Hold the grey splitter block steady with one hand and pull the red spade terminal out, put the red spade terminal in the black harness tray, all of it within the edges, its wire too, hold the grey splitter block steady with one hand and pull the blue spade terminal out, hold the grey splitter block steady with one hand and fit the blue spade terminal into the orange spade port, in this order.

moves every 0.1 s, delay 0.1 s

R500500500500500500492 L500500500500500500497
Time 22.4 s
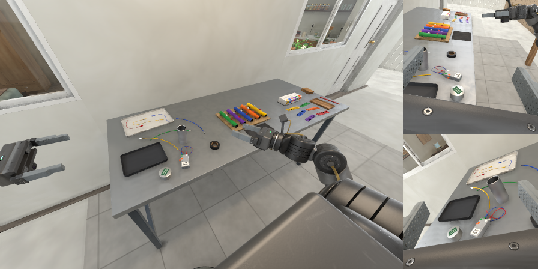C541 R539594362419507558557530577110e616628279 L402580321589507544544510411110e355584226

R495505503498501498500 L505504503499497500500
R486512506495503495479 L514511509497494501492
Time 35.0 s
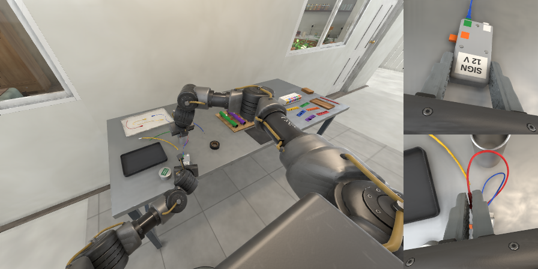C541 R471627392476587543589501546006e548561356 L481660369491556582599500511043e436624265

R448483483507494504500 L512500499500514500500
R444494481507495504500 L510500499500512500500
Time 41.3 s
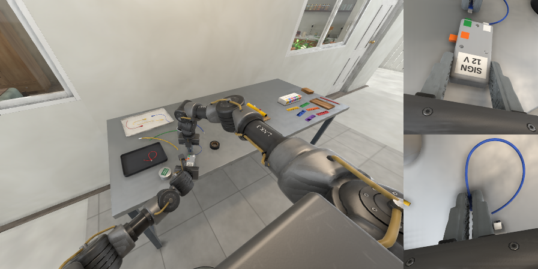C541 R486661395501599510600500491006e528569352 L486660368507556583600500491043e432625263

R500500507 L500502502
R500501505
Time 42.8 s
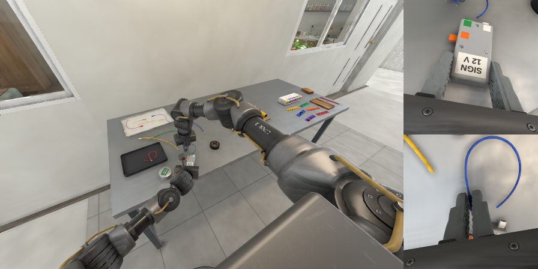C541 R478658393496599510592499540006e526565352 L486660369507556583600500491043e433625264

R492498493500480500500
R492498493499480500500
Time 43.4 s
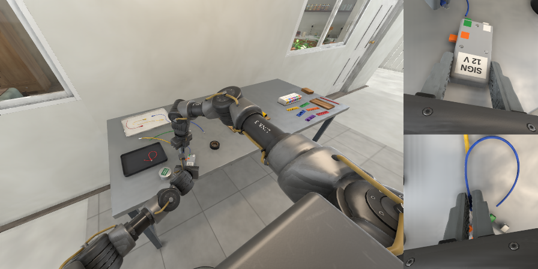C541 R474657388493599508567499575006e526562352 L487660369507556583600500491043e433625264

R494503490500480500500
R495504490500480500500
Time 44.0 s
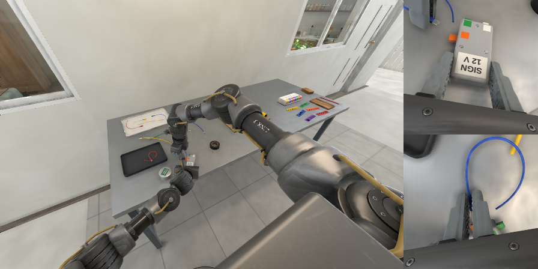C541 R470660381490599504526499597006e524560352 L487660369507556583600500491043e433625264

R500504492499484500500
R503504494500489500500
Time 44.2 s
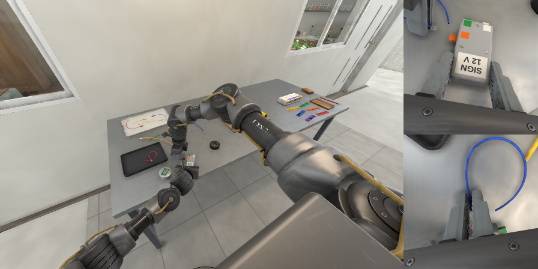C541 R470661379490599502516500599006e524559352 L487660369507556583600500491043e433625264

R508503496500494500500
R510502498
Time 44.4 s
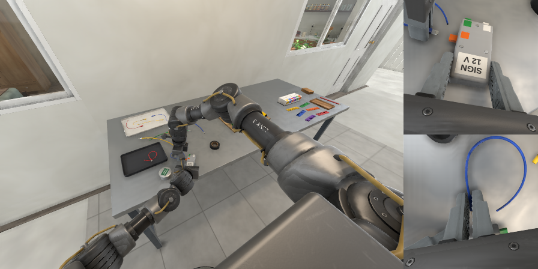C541 R471661378490599501509499600006e525559352 L487660369507556583600500491043e433625264

R508501499
hold
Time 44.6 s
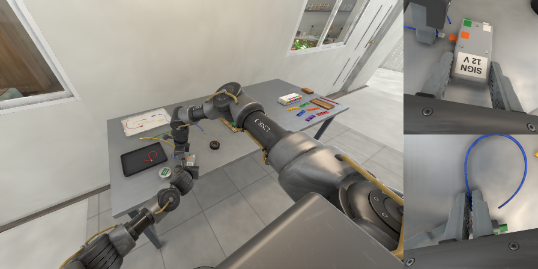C541 R473662378490599501509500600006e526559352 L486660369507556583600500491043e433625264

hold
hold
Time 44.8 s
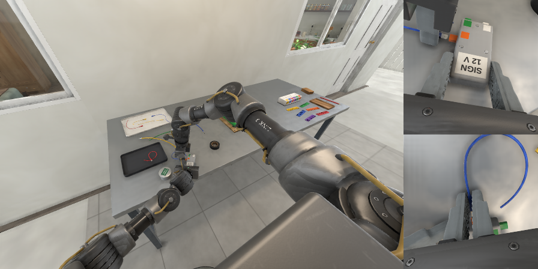C541 R473662378490599501509500600006e527559353 L487660369507556583600500491043e433625264

hold
R501501501
hold
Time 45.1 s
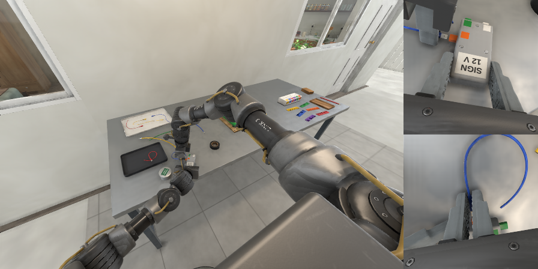C541 R473662378490599501509500600006e527559353 L487660369507556583600500491043e433625264

R502501500 L499502500
R504500500 L497502500500499500500
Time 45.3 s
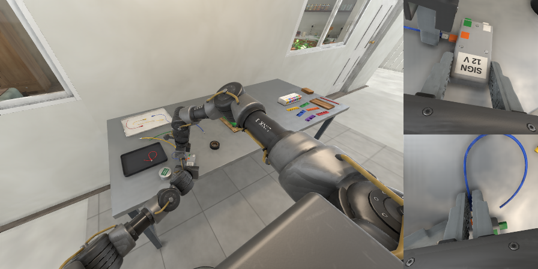C541 R474662378490599501509500600006e527559353 L487660369507556583600500491043e433625264

R505500500500500499500 L496502500500497500500
R506501500 L494503501499496501500
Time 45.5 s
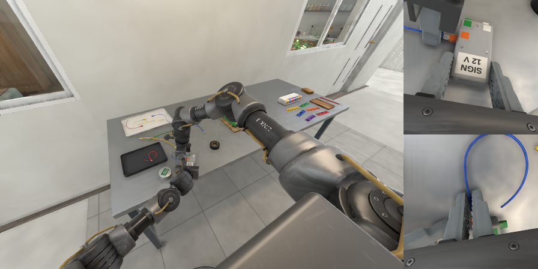C541 R474662378489599501509500600006e528559353 L486660368507555583600500492043e433625263

R507501500500500498500 L492503501499496501500
R507501500
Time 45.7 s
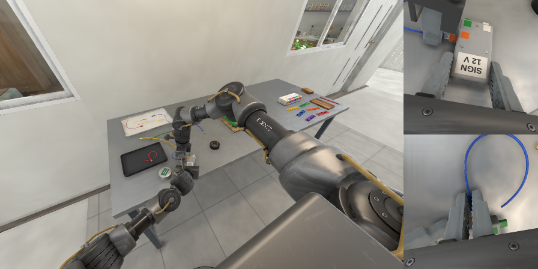C541 R474662377489599501509500600006e528559353 L487660369507556583600500492043e433625264

R507501501
hold
hold
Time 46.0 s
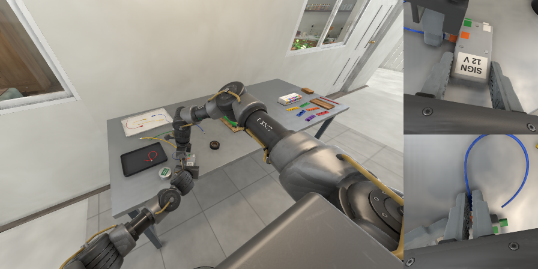C541 R474662377489599501509500600006e529559353 L487660368507556583600500492043e433625264

R508501501 L490503501499495501500
R510502500500501497500 L489504501499494501500
R511502500 L487504501499493501500
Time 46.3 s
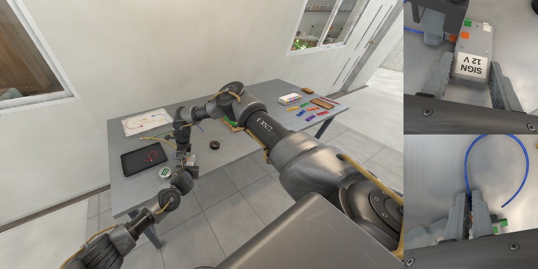C541 R474662377489599501509500600006e529559353 L487660368507556583600500492043e433625264

R512502500500501496500e503504501 L486504501499493501500
R514502500e505505502 L484504501499492501500
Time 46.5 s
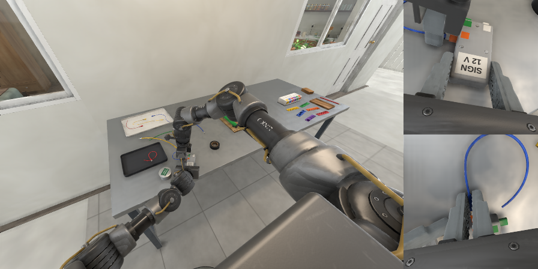C541 R475662377489599501509500600006e529559353 L487660368506556583600500493043e433625264

R515503500e504504501 L483505502499492502500e502500501
Re503502501 L483505502499492502500
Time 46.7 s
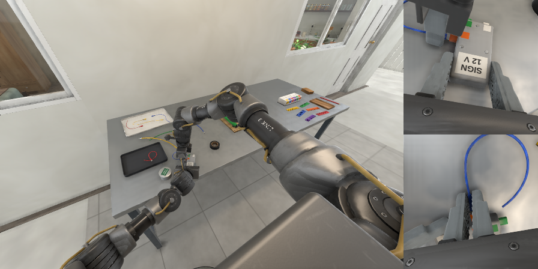C541 R475662377489599501509500600006e530560353 L486660368506556583600499494043e433625263

Le501501502
hold
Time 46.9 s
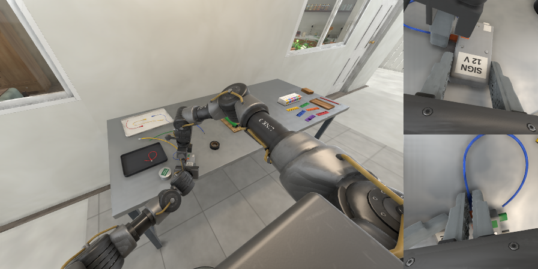C541 R476662377489599501509499600007e531560354 L486661368505556583600499494043e434625263

R512503501499501495500
hold
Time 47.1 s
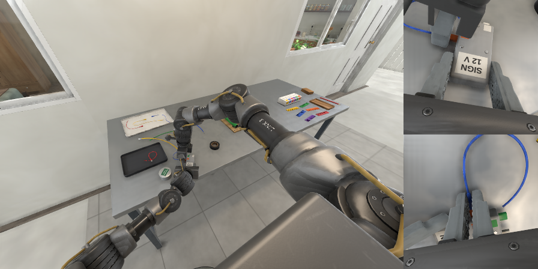C541 R476662377489599502509499600006e531560354 L486660369505556583600499495043e433625264

R511503501500501496500
R510503501 L487504502499494502500
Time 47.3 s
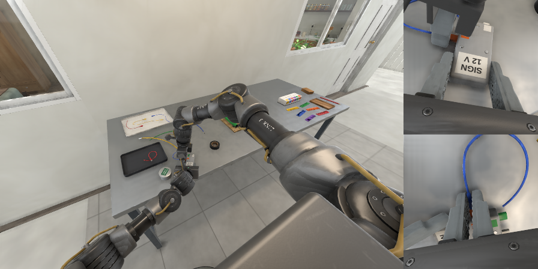C541 R476662377490600501509500600006e531560354 L486660368505556583600499495043e434625263

R508503502500501498500 L491504501499497502500
R506502502500500499500 L495503501499499501500
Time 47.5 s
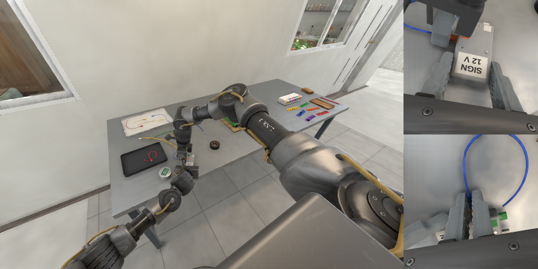C541 R476662377490600501509500600006e531560354 L486660368505556583600499495043e433625264

R504502502500500500500 L499502501500501500500
R501501502 L501502501500502500500
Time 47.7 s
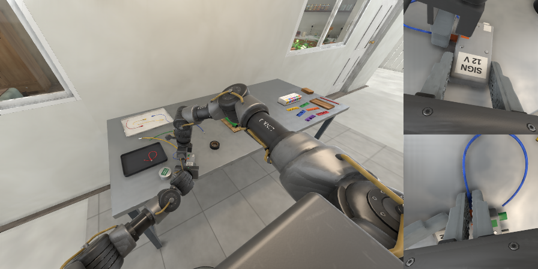C541 R476662377490599501509500600006e532560354 L486660369506556583600500493043e433625264

R500501501500500500500 L503501500500502500500
R499501501 L504501500500502500500
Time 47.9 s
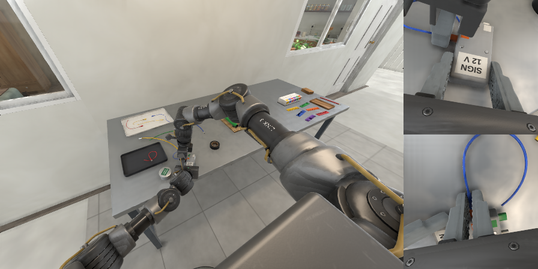C541 R476662377490599501509500600006e531560354 L486660369507556583600500492043e433625264

hold
hold
R498501500
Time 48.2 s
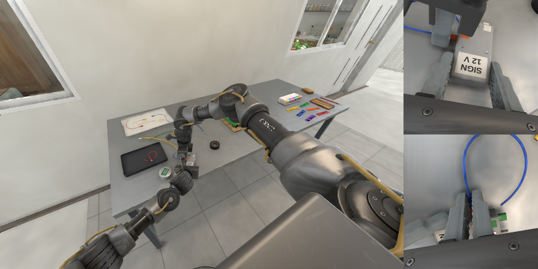C541 R476662378490600501509500600006e531560354 L486660369507556583600500491043e433625264

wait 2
R499501500 L502501500500501500500
R500501500500500501510 L501500500500500500517
L500500500
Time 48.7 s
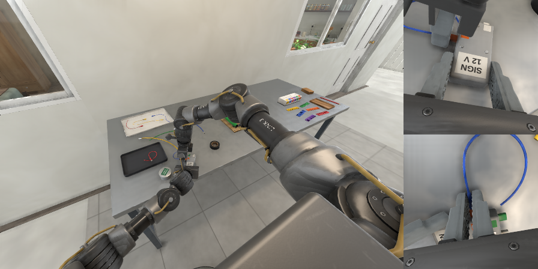C541 R476662377490600501509500600006e531560354 L486660369507556583600500491043e433625264

hold
hold
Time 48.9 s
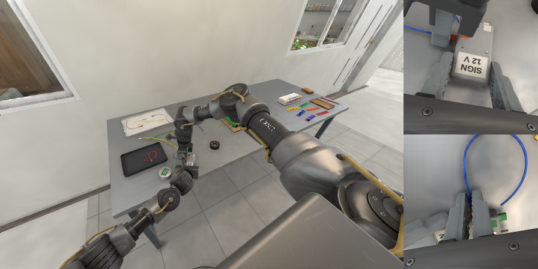C541 R476662377490599501509500600007e532560354 L486660369507556583600500492049e433625264

R500498500 L500498499
R499486500 L499490494
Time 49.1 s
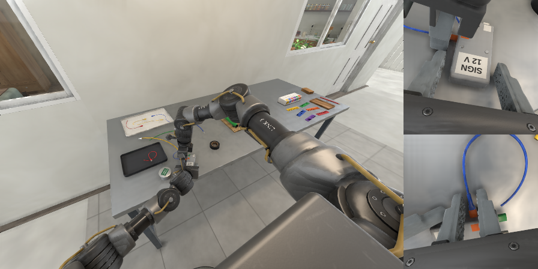C541 R476662377489599501509500600016e532560354 L486660368507556583600500491060e433625263

R499471502500500500516 L498480489500500500504
R503457507 L493469483
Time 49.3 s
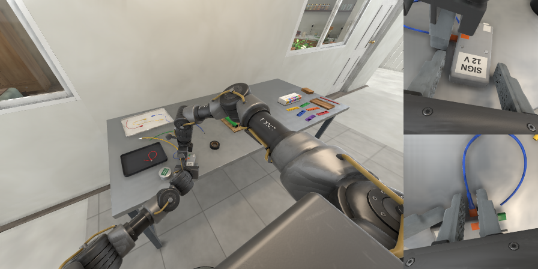C541 R476660377489599501509500600016e532559354 L486659368507556583600500491060e432625263

R510450512500500500522 L487463479500500500507
R517450516 L479462478e476506487
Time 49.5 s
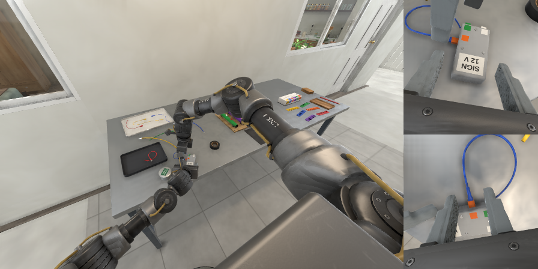C541 R477652378489599501509500600032e534554354 L485653364507556583600500491064e428625262

R521454518500500500514 L475464478500500500506
R519464515 L474467479
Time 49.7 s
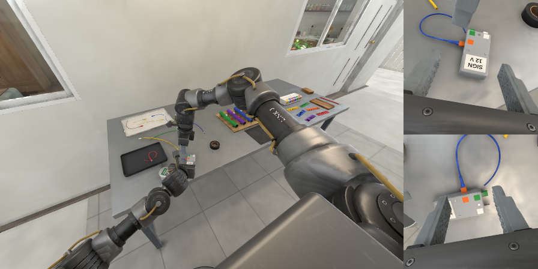C541 R481639383489599501509500600059e540544355 L480643359507556583600500491077e421627258

R513475511 L475470481500500500503
R506488505 L480477485
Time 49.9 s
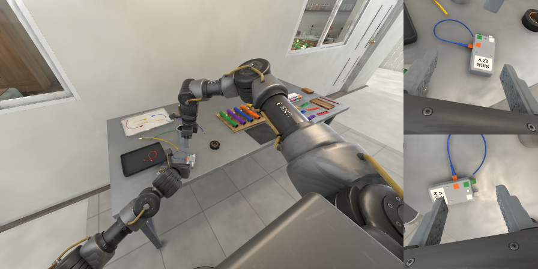C541 R484632385489599502509499600060e542541355 L475637355508556583600500491080e418629255

R502496502 L486485490
L493492496
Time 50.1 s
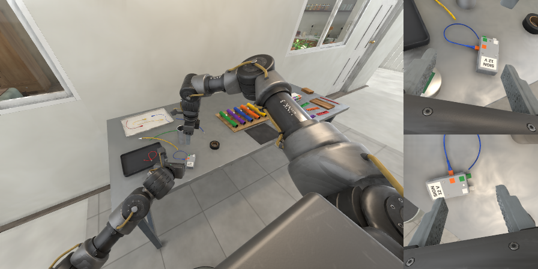C541 R485630386489599501509500600060e543540355 L472633352508556583600500491080e418630254

hold
hold
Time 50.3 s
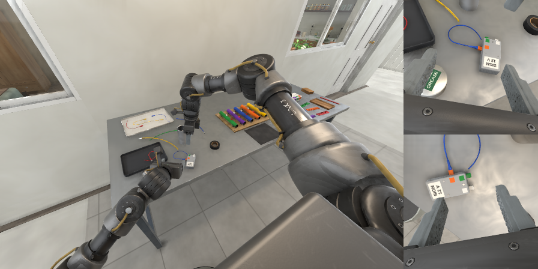C541 R486630386489599501509500600060e543540355 L470631351508556583600500491080e418631253

hold
hold
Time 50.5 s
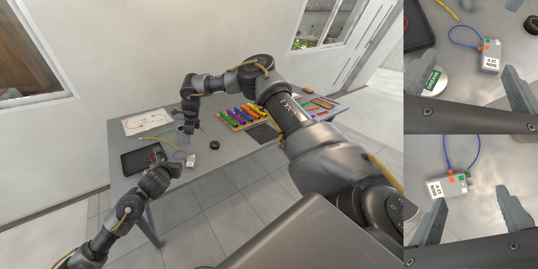C541 R486631386489599501509500600060e543540355 L470631351508556583600500491080e418631253

hold
hold
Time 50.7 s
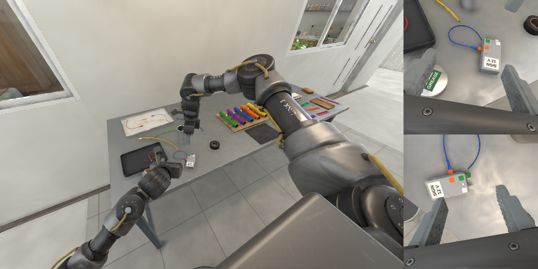C541 R486631386489599501509500600060e543540355 L470631351508556583600500491080e418631253

hold
hold
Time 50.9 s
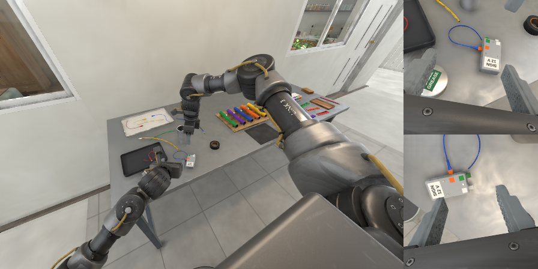C541 R486631386489599501509500600060e543540355 L470631351508556583600500491080e418631253

hold
hold
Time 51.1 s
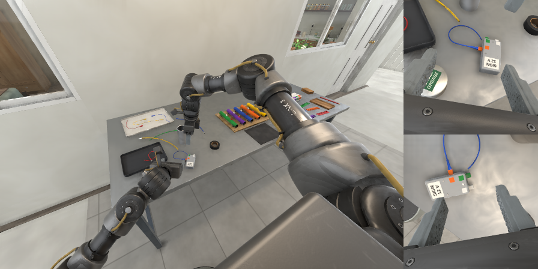C541 R486631386489599501509500600060e543540355 L470631351508556583600500491080e418631253

done
